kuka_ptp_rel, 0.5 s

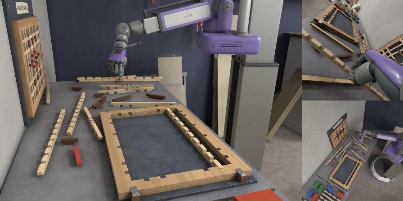R joints -21 78 55 37 -63 -75, 539 305 885, 1 1 -100, 12 99 1, 0, tips 15 41 122, 16 64 122, 7 34 78, -8 29 68, -17 31 60. Torso joints 700. Base. Camera 333 1503 1202, 5 -94 -34, -100 -5 0

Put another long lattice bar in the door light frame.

PTP_REL {A1 -15.38, A2 -0.71, A3 -21.8, A4 -11.58, A5 16.66, A6 29.40}
GRIP(0.1)
SET_middle({middle_x 0.1, middle_y -0.2, middle_z -1.3})
